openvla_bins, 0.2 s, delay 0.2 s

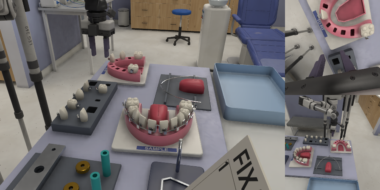R -160 -159 869, -1 87 50, 96 15 -25, 42. Base. Camera 414, 1 -87 -49

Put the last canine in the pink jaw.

119 148 101 128 122 126 98 128 128 128
